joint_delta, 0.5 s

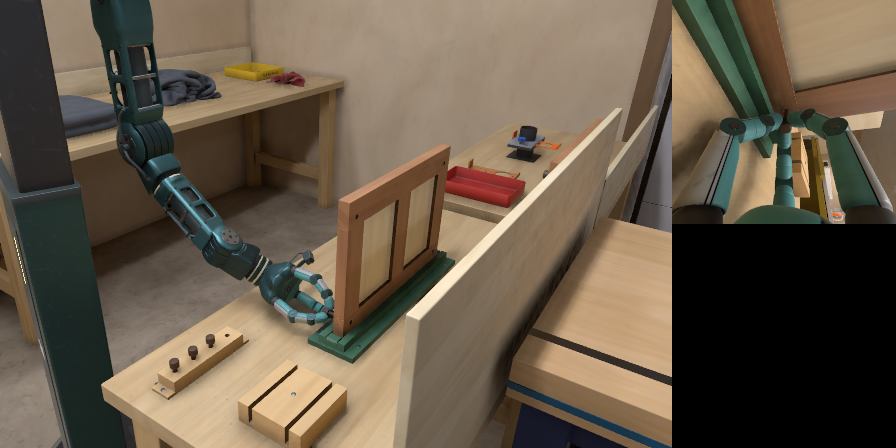R joints 69 -3 58 85 -23 -45, 269 -395 826, 29 -95 -13, -65 -29 70, 9, tips 0 -11 151, 12 7 151, -12 7 151. Torso joints 792. Base. Camera -242 -1106 1422, 54 73 -43, 81 -58 3

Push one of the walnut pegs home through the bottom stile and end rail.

R501510518391489620517t500525484i466482470m534483471 B500500500
